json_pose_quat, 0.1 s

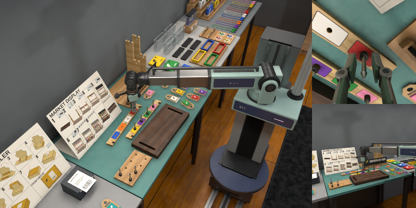R 374 -667 842, 0 1 -100, -70 -71 0, 26. Base. Camera 1497 107 2148, -64 -35 -68, -48 87 0
{"arm": {"position": [0.374, -0.667, 0.842], "rotation": [0.003, -0.925, 0.380, 0.003], "gripper": 0.026}, "base": [0.000, 0.000, 0.000]}

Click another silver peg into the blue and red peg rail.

{"arm": {"position": [0.374, -0.667, 0.862]}}
